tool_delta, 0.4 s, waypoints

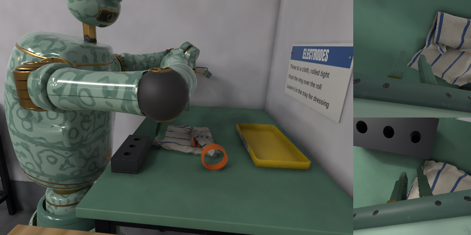R -44 262 669, -22 97 -7, -30 0 95, 20. L 46 241 921, 1 100 0, -2 0 -100, 26. Base. Camera 1184, 1 30 95, 100 -3 0

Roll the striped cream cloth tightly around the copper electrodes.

R417472448495475537503 L500500500 B500500500
